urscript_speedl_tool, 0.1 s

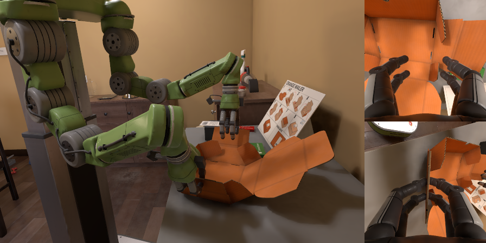R 8 342 565, 21 82 53, 30 -57 77, 0, tips 18 -1 144, 18 12 146, -18 10 146, -18 -4 143. L 160 314 852, -5 99 -13, 36 14 92, 69, tips 18 43 147, 18 -42 146, -18 -43 147, -18 43 147. Base. Camera 1255, -2 29 96, 100 7 0

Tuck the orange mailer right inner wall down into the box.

speedl(in_tool([0.001, -0.096, -0.066, 0.20, 0.00, 0.01]), a=5) # right
rq_move(255) # right
set_thumb([0.000, 0.000, 0.000]) # right
set_index([0.000, 0.000, 0.000]) # right
set_middle([0.000, 0.000, 0.000]) # right
set_ring([0.000, 0.000, 0.000]) # right
speedl(in_tool([0.000, 0.000, 0.000, 0.00, 0.00, 0.00]), a=5) # left
rq_move(114) # left
set_thumb([0.000, 0.000, 0.000]) # left
set_index([0.000, 0.000, 0.000]) # left
set_middle([0.000, 0.000, 0.000]) # left
set_ring([0.000, 0.000, 0.000]) # left
set_base([0.000, 0.000, 0.00])
